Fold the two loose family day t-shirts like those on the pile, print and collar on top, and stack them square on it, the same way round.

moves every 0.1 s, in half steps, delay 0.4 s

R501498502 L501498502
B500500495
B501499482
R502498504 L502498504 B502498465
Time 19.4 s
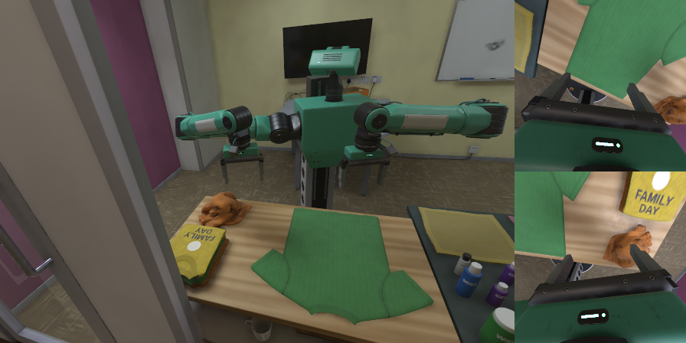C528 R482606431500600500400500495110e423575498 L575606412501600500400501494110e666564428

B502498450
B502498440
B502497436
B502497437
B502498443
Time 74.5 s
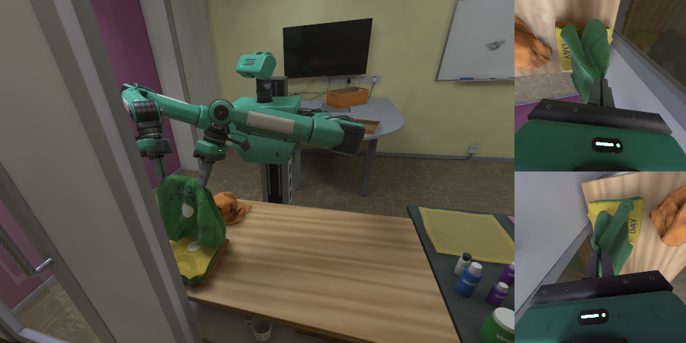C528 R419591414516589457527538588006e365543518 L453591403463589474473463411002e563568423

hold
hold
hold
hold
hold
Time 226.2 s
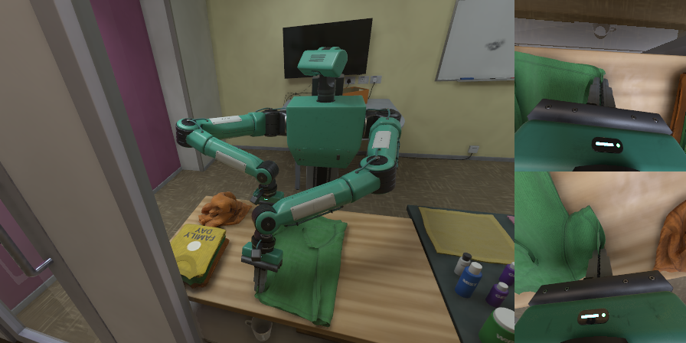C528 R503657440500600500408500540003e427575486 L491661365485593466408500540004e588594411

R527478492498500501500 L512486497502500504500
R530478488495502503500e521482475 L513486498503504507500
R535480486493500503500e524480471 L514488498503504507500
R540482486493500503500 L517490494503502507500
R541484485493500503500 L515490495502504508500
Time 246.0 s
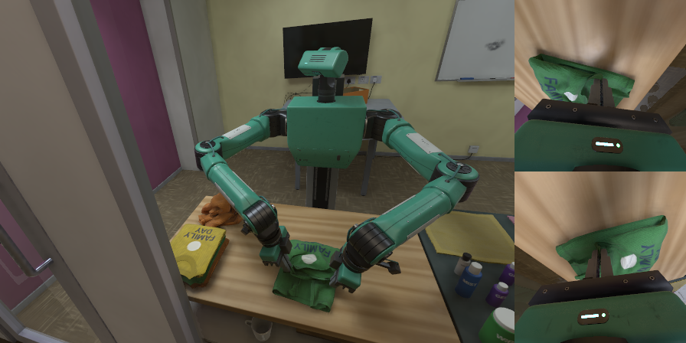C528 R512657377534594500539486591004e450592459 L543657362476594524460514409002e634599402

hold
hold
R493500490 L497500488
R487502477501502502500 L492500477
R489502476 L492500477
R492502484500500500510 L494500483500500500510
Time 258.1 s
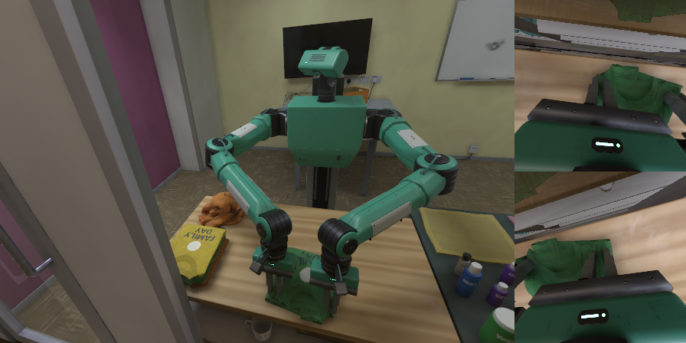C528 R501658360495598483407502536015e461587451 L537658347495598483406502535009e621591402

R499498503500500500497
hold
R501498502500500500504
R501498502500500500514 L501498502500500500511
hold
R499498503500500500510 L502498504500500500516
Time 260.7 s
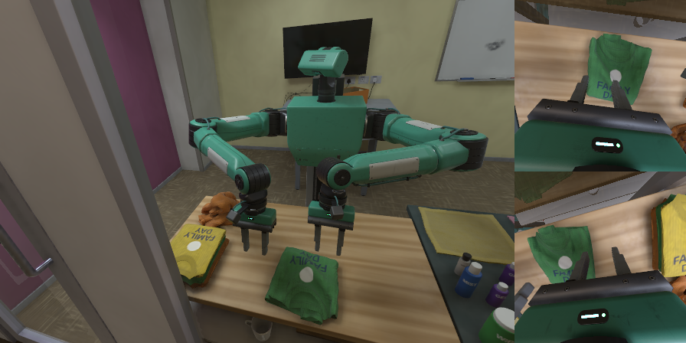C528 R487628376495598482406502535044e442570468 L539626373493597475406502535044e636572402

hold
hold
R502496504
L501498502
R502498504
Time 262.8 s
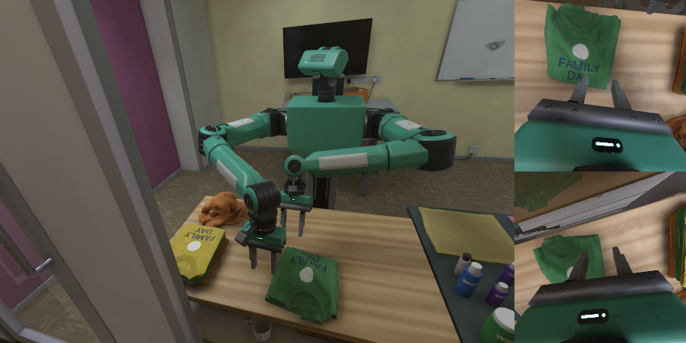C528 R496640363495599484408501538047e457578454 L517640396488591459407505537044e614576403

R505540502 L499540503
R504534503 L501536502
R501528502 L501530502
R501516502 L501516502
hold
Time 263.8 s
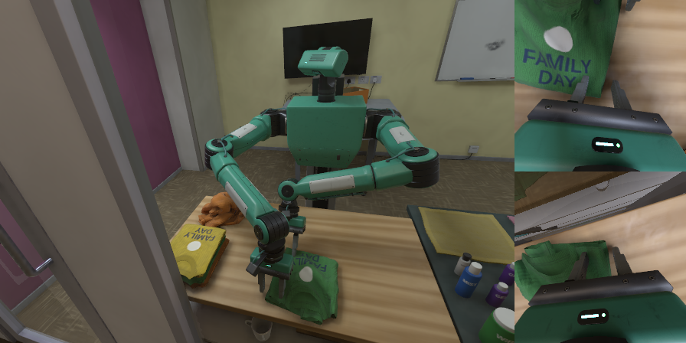C528 R499659361494599484408501538047e460588452 L513659396488591459407505538044e609586404

L504498498
hold
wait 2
R501500502496500491500 L501502502497496493500
R501502502493498481500 L501504502495492485500
R500502504492496477500 L500504504495490480500
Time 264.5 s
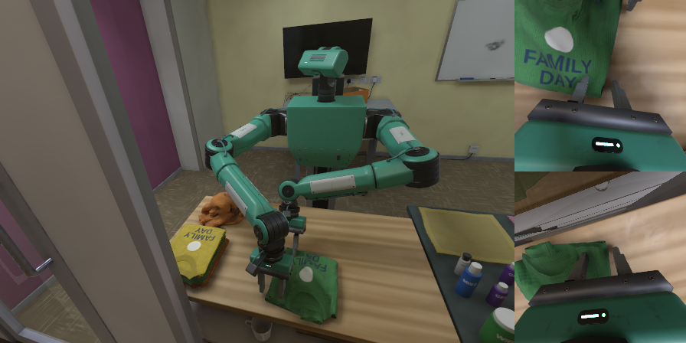C528 R499659361494599484408501538047e460588452 L514659396488591459407505538044e610586403

R502500504492496479500 L502502504495492480500
R502498504494498487500 L502500504497496488500
R503498501 L502500504498498496500
L504498500
hold
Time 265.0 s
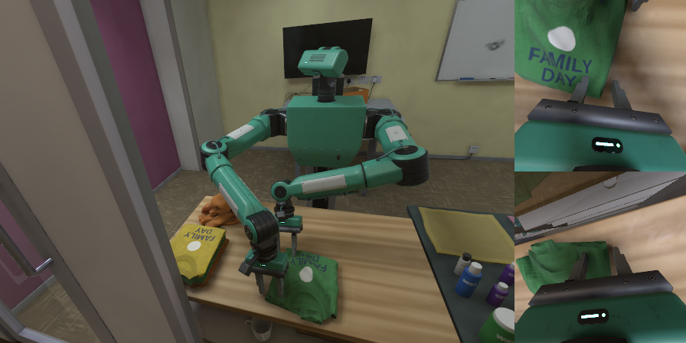C528 R498660361509597479408517536047e454591456 L514661396503590456407518531044e601585406

hold
hold
hold
L501500502
R503502501 L502502499
R503506501 L502504499
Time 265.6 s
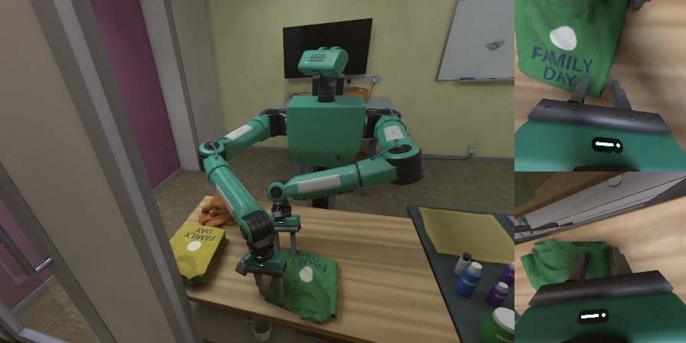C528 R498660361511597478408519536047e453592457 L514661396505589455407520530044e600585406

R503506501 L504504498
R503504501 L502504499
R504506498 L502504499
L502504499
L503506496
R504506500501498497495 L504506498500500500497
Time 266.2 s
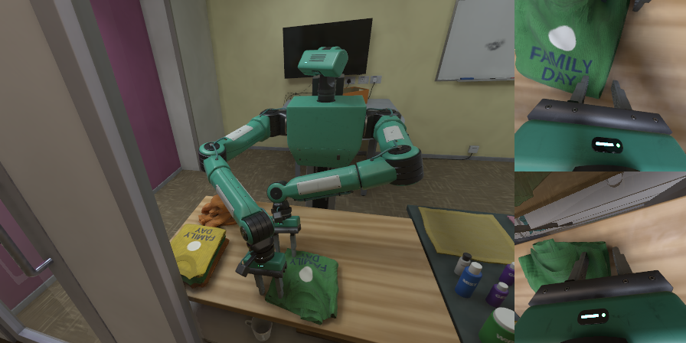C528 R499661361511597478408519536047e453592456 L514662395505589455407520530044e600586406

R506506499 L505504497
R510506498499500498493 L509504496500500500491
R512504497 L511504495
R512504497498500501493 L511504495499498498485
R512502497 L509502496
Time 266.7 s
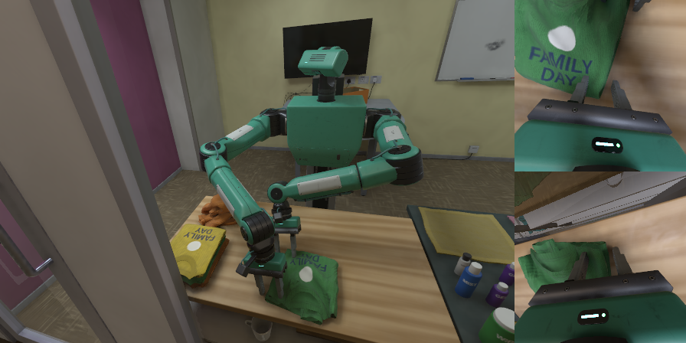C528 R499661361512597479408519535043e454593456 L514662395504589455407520530044e600586406

R510502498499500498494 L508502498500500500494
R510502498 L508502498
R508502498500500500494 L508502498500500500494
R508502498 L510504498
R505504497500500500494 L508504498500500500494
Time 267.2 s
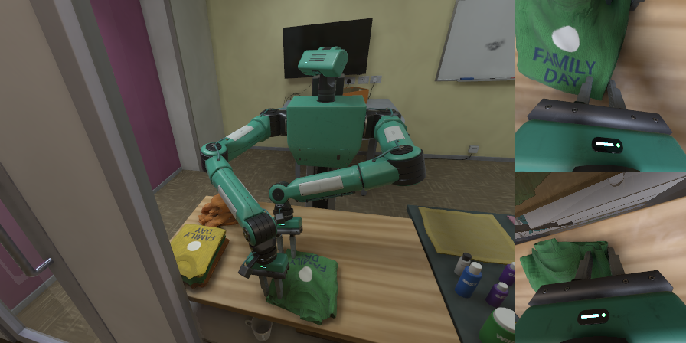C528 R500662360511597478408519535025e455593455 L515662394505589455407520530025e602586406

R506504499 L508504498
R506504499500500500493 L508504498500500500493
R508504498501500502493 L508504498502500499493
R505506497 L508506498
R507506497 L508504498
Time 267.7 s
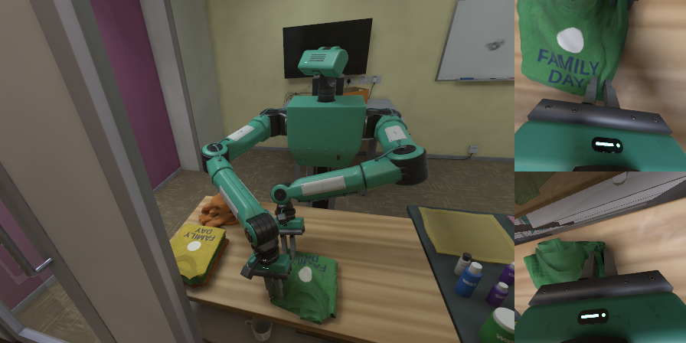C528 R502661359512597478409520536015e456593454 L517662394505589454407520530014e603585405

R506504499 L508504498
R504504500 L506506499500500500490
hold
L504504500
hold
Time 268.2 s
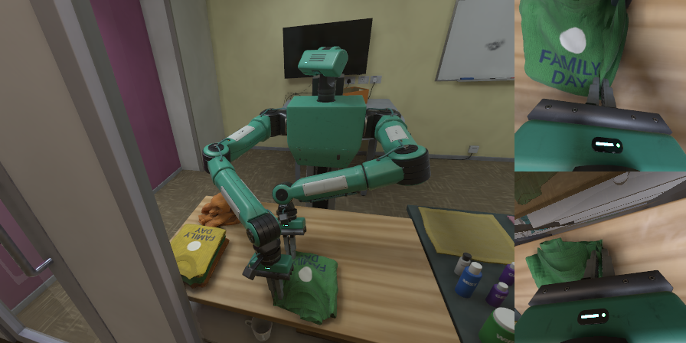C528 R503661359512597478409519536008e457593454 L518662393505589455407520530006e604585405

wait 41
R501496502496496502500 L498494501501498502500
R498486501495494503500 L495484503499496503500
R496480502493496503500 L491478504497496504500
R495476503493496503500 L487474506497496504500
R491474504493494503500 L486472507497496504500
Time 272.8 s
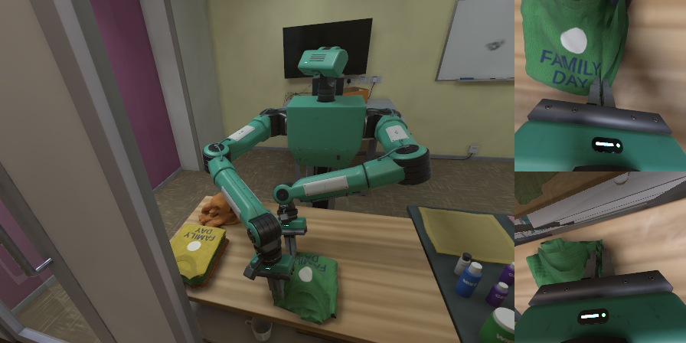C528 R503661359512597478408519535008e457593454 L518662393504589455407520530004e604585405

R491474504495494503500 L485474505497496504500
R491474504495496503500 L485474505497496504500
R489474505495498503500 L486474507496496502500
R487474506495498503500 L484474508496496502500
R487474506495496503500 L481474507495496504500
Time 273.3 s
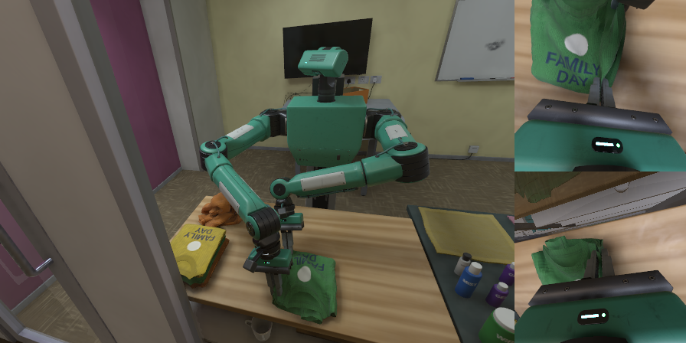C528 R502656359510596473406518529008e453589456 L515656394504588453405518526004e602582406

R485474505496496502500 L479474508
R483474506496496502500 L479472508496498502500
R484476508495496503500 L477472508496498502500
R484476508495498503500 L477474508497498504500
R489484505 L489484505497498504500
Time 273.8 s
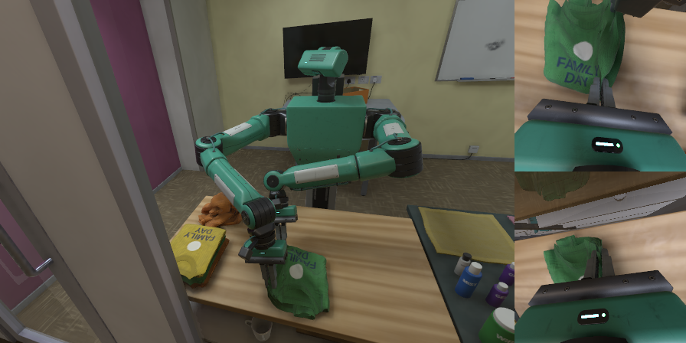C528 R498649360509595469405517525008e449586460 L510649395503587450404516522004e597579408

L499494503
hold
hold
hold
hold
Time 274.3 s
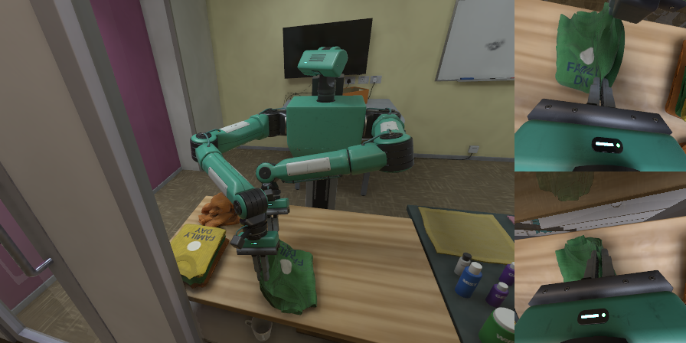C528 R494644362508594466404517523008e446584462 L504644397502585448403515520004e593576410

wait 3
B500497500
B500489500
B500478500
B500466500
B499456500
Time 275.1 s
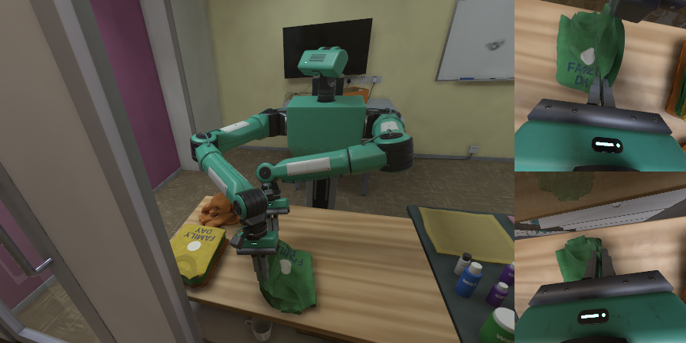C528 R494644361508594466404517523008e446584463 L504644397502585448403515520004e593577410

B499447501
B499441501
B500437500
B500436500
B499436500
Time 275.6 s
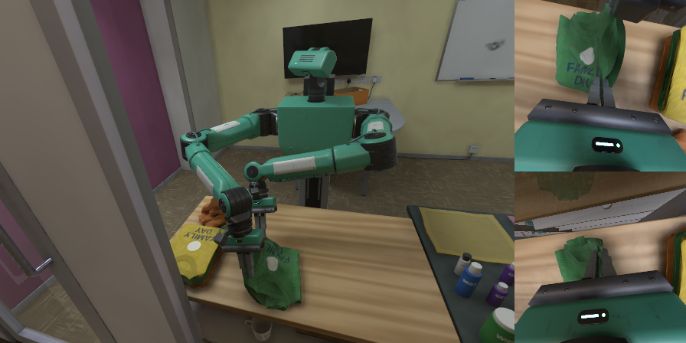C528 R478644366508594466404517523008e427584468 L489644402502586448403515520004e574577416

B499439500
B500443500
B500450500
B499459500
B499470500
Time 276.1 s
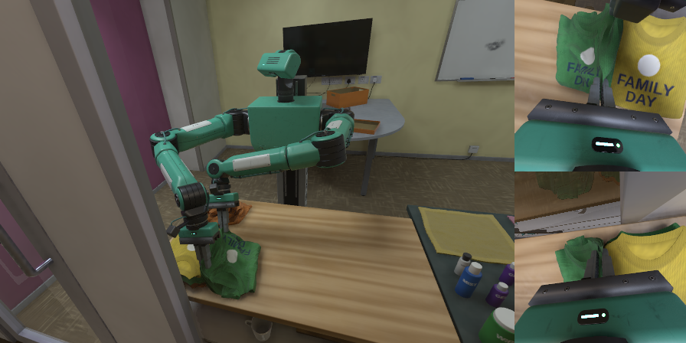C528 R444645377508594466404517523008e394584478 L455644412502586448403515520004e541577426

B500481500
hold
hold
hold
hold
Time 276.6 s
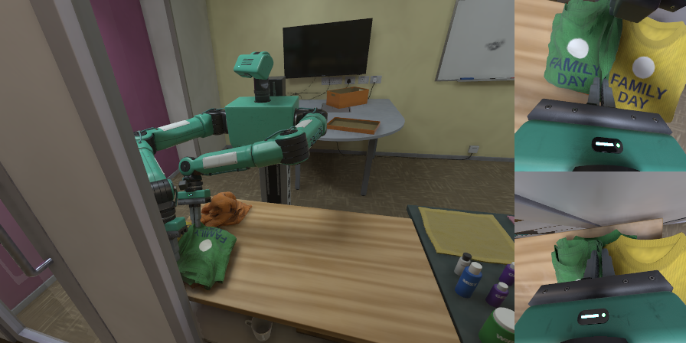C528 R422644384509594466404517523008e375584484 L433644419503585448403515520004e522576432

hold
hold
hold
hold
hold
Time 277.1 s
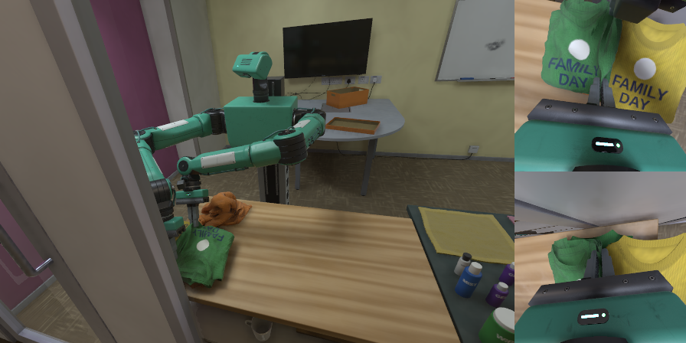C528 R422644383508594466404517523008e374584484 L433644419502586448403515520004e522577432

hold
R501498502500500500505
hold
R501498502500500500506
hold
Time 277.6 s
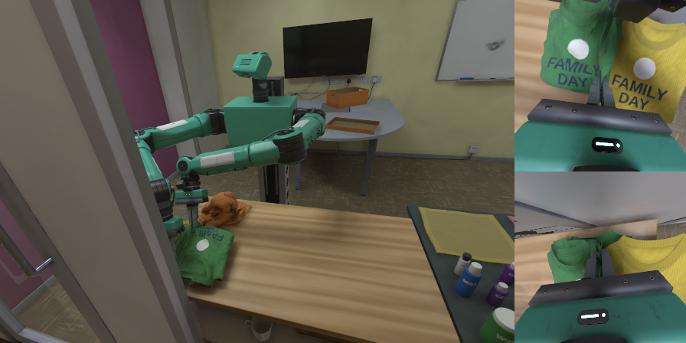C528 R422644384508594466404517523008e374584484 L433644419502585448403515520004e522577432

R501498502500500500509
R499496503
hold
R500486504
R499472507500500500503
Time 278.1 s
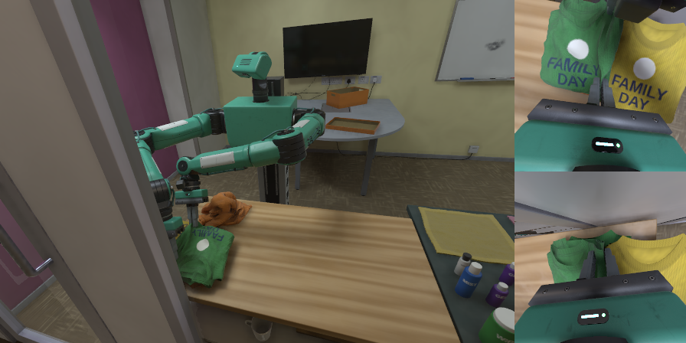C528 R422644384509594466404517523028e374584484 L433644419502585448403515520004e522576432

R498456510
R500448513
R501450515
R498456514500502500506
R492470515504512498500
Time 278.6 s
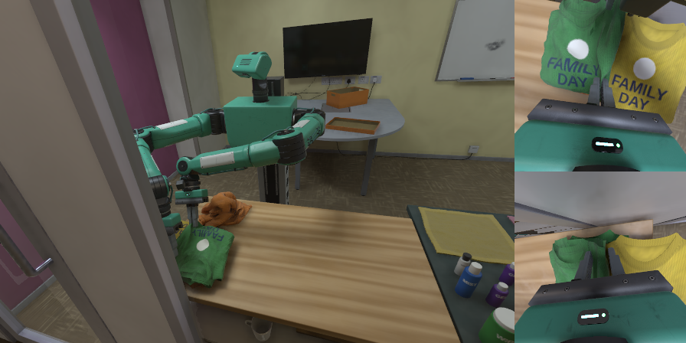C528 R421639385509594466404517523031e373582486 L433644419502585448403515520004e522576432

R486482518506524495506
R481490520507530492500
R474490524506532490505
R465488525509532491500
R460490528509532491506
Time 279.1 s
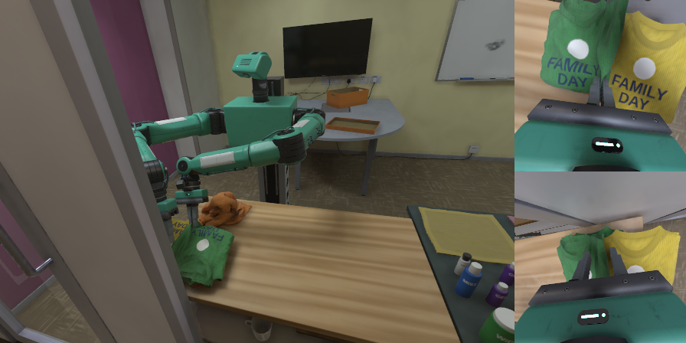C528 R419630389508594467407519532043e370577489 L433644419502585448403515520004e522577432

R458490529507532492500
R455492530507530492505
R453492531507530492500
R453494531509532491506e480498527
R455494530509532491500e482498524
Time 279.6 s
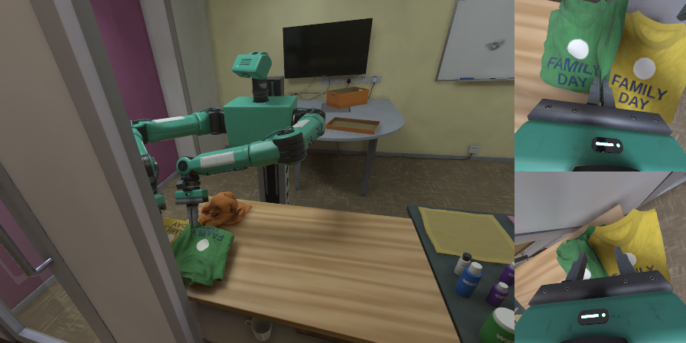C528 R407627396506596472425523562059e365576495 L433644419502585448403515520004e522577432

R456496529507532492505e484496523
R463496529507532492500e484502523
R466496527509530491505e487504519
R468498526509530491500
R472502524510532493505
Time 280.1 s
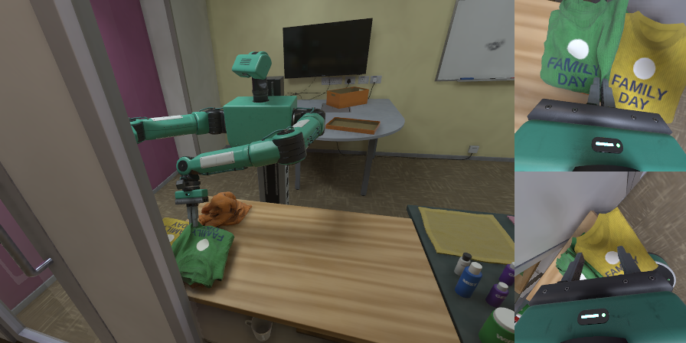C528 R395627404507597477447523581070e359575503 L433644419502585448403515520004e522577432

R474506524511532495500
R475512523511532495505
R475516523511532495500
R476520525511532495505
R478524524511532495500
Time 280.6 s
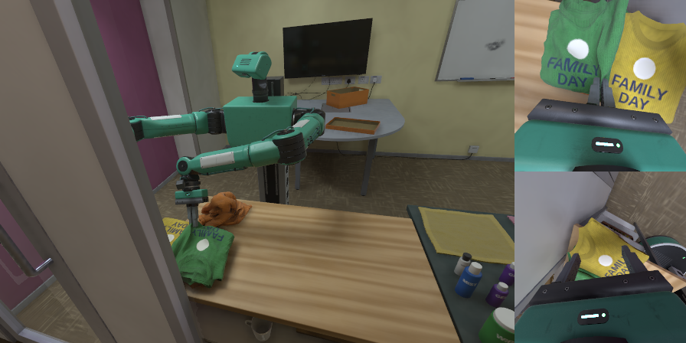C528 R385628411509598484478517596085e355576509 L433644419502585448403515520004e522576432

R480526523511532495505
R480530523511532495500
R480532523508532494505
R482532522508532494500
R484532523511530495500
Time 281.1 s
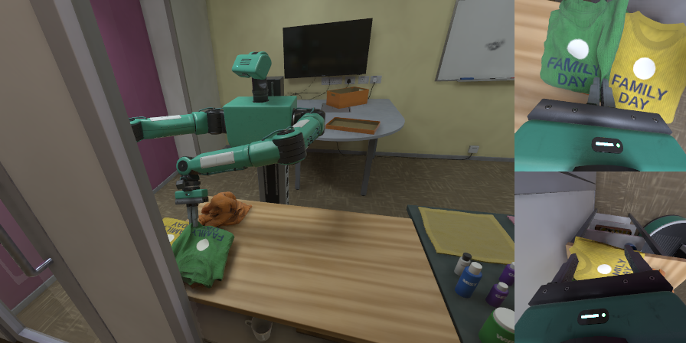C528 R379634416510599491506509599095e353578512 L433644419502585448403515520004e522576432

R492520515507520497500
R498506505
hold
hold
R505518502501498502500e505500491
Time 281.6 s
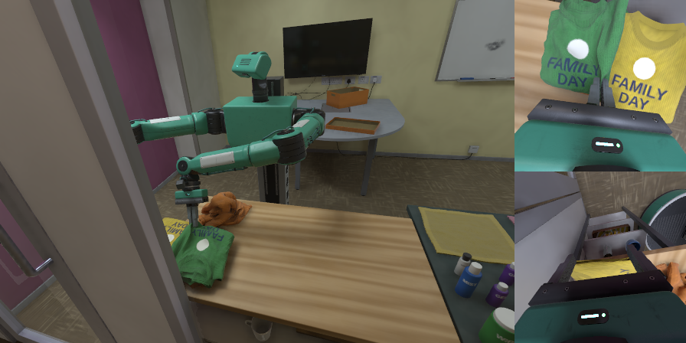C528 R374643421513599496534499594100e351582515 L433644419502585448403515520004e522576432

R510540502500496504500
R512544501501494506500
R512538501
R513526500500496504500
R515516499501496506500
R516506497
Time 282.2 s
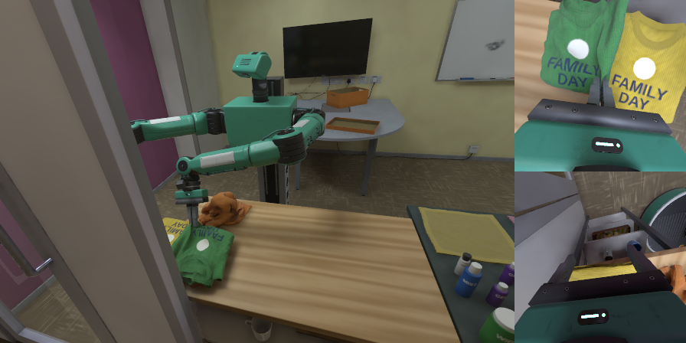C528 R375649421511599496532500595100e351583514 L433644419502585448403515520004e522577432

R516500497
R518498496
R521498497
R522498496
R522496496500498500500
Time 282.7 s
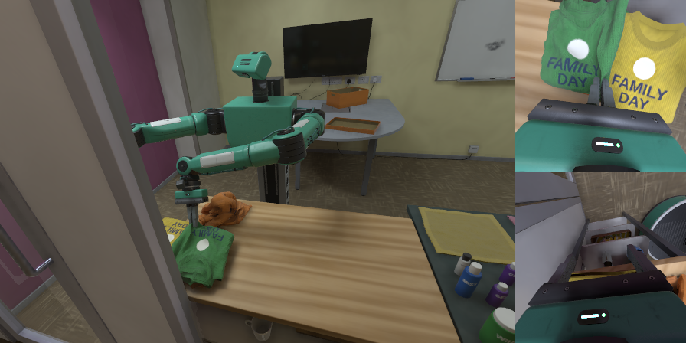C528 R378654421508600498529500596100e353584511 L433644419502585448403515520004e522576432

R522496496 L504498500
R522498496 L506498499
R522498496 L509498500
R522498494 L513498498
R523498493 L518498496
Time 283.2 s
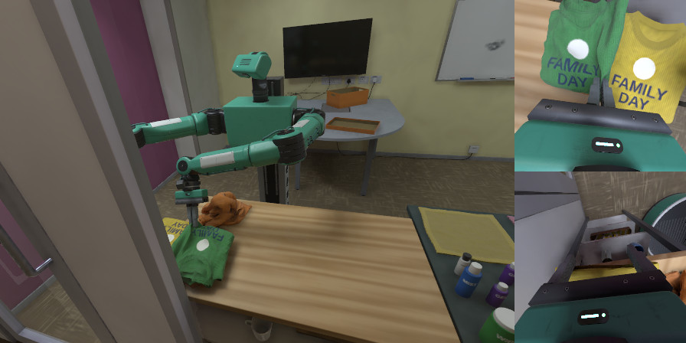C528 R383654419508600498528500596100e354584509 L433644419502585448403515520004e522576432

R523496493 L522498494
R524496495 L524498495
R524498495 L524498495
R523498493 L528498493
R523498493 L530498493
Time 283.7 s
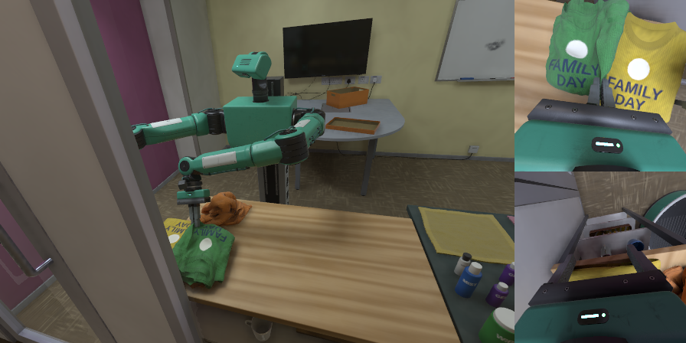C528 R389654417508600498528500596100e356585506 L436644418502585448403515520004e525576431

R525498493 L533498491
R523498493 L532498494
R516498497 L520498495
L506498499
L503498501
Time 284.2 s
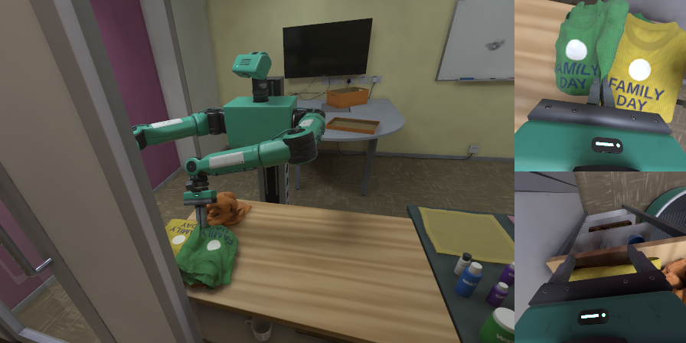C528 R394654415508600498528500596100e358585502 L443644416502586448403515520004e532575428

hold
hold
L503500501500500500510
L503502501500500500514
L501504502
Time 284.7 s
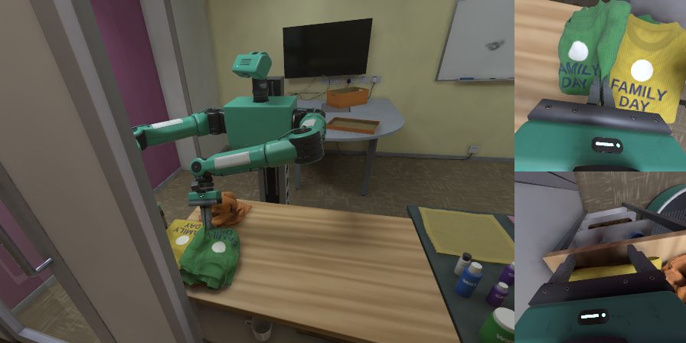C528 R397654415508600498528500596100e359585501 L446644415502586448403515520004e535575428

L501502502500500500508
hold
L504496503
L503486507
L503472512498500501504
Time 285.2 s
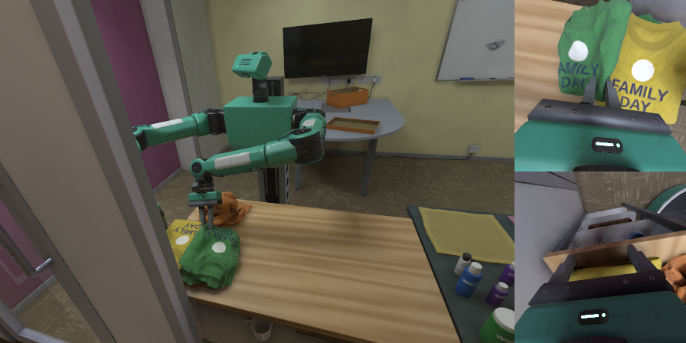C528 R397654414508600498528500596100e359585501 L446645415503586448403515520025e534575428

L503458516
L504452522
L505456520
L506466513503500501506
L511482499511502508500
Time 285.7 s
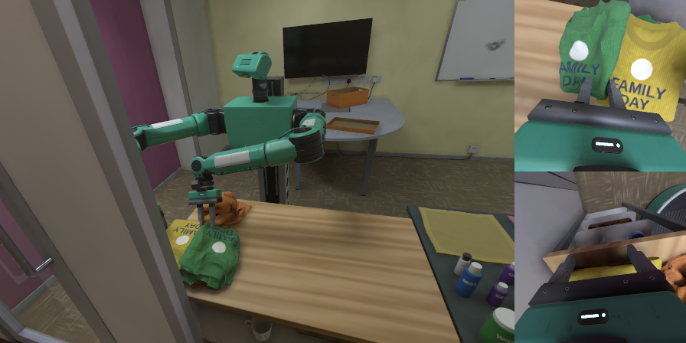C528 R397654414508600498528500596100e359585501 L446641417502585448403515520030e535572428

L519494484519504517503
L534500469525504519500
L546502456525504519504
L552502447525504519500
L557504442525506519504
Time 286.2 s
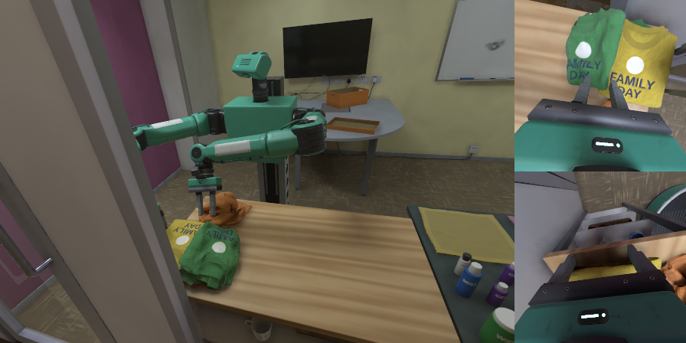C528 R397654415508600498528500596100e359585501 L448632419498588452403510522039e542570427

L556504440525506519500
L555504443525504519503
L549506450525504519500
L541508456523504520500
L531516468522500518500
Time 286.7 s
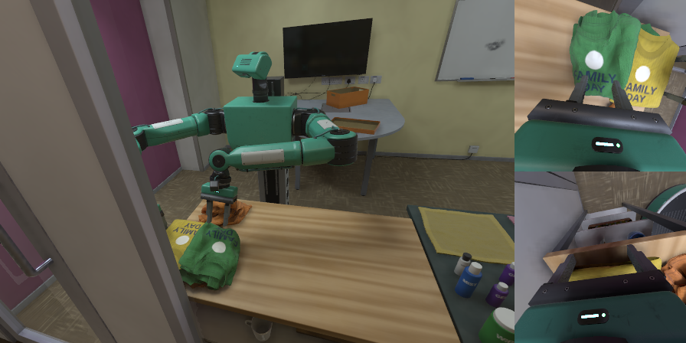C528 R397654415508600498528500596100e359585502 L460633405480595475404486526047e567580424

L524524475522498514500
L519536480521498512500
L517548481521498512500
L515558484521498512500
L512558488519498513500
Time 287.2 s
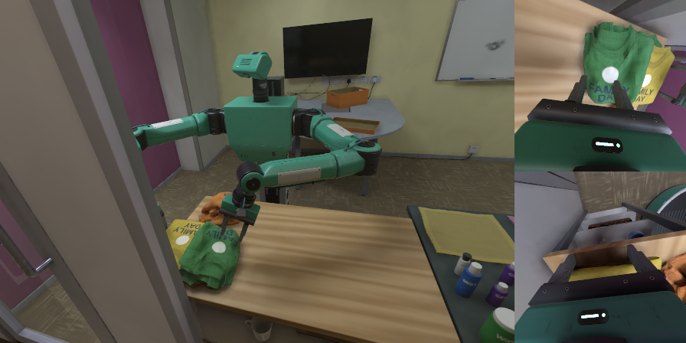C528 R397654414508600498528500596100e359585502 L471637393463593497409464522050e581590426

L506536495511498508500
hold
L500496504500500500500
hold
L501500502
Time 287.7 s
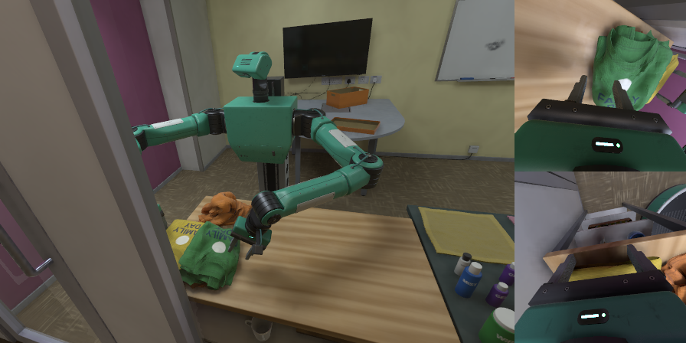C528 R397654414508600498528500596100e359585502 L475651388452587514414451512050e583602427

L493512503
L484522508
L480526509
L484522508
L489518505
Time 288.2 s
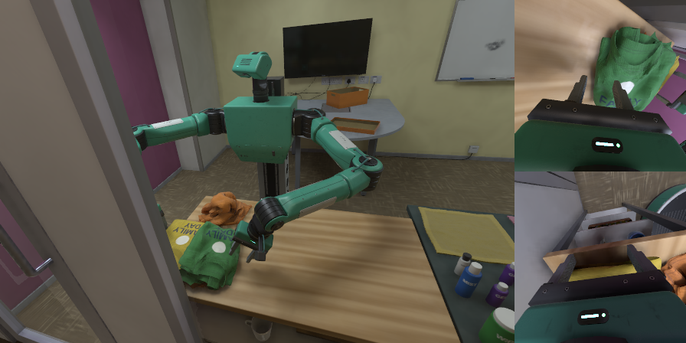C528 R397654414508600498528500596100e359585502 L475652388452586514414450511050e583603427

L491514504
L493510503500498500500
L496508502500498500494
L497504504
L495502504500500500491
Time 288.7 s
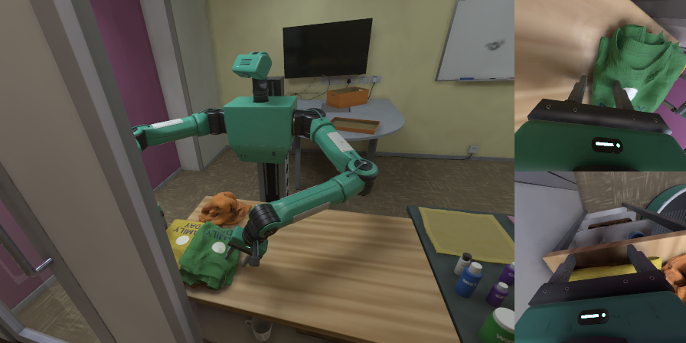C528 R397654414508600498528500596100e359585502 L470659390452587514414450512050e579606427

L495500504
L495500504500500500494
L495500504
L495502503500500500494
L495502503
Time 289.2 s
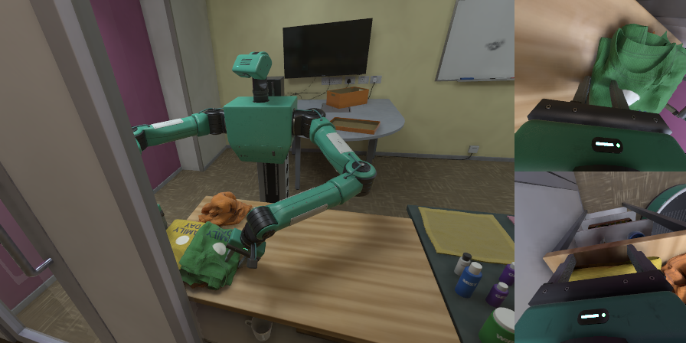C528 R397654414508600498528500596100e359585502 L469660390452587514414451511038e578607427

L495502504500500500494
L497500504
L497500504500500500493
L495502503
L495502503500500500493
